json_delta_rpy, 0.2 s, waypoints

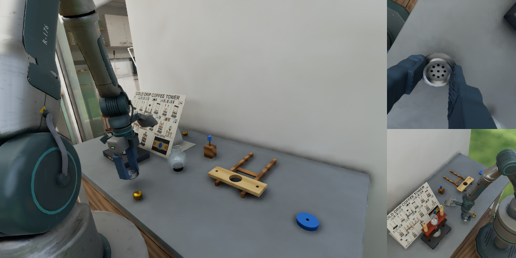R 384 217 57, 8 1 -100, 98 18 9, 38. Base. Camera -23 -320 423, 79 51 -34, 52 -85 -7

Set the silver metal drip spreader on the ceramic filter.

{"arm": {"position": {"x": -0.1, "y": 0.3, "z": 7.8}, "rotation": {"roll": -0.1, "pitch": 0.0, "yaw": 0.0}, "grip": 0.35}, "base": {"forward": 0.1, "left": 0.2, "turn_left": 0.0}}
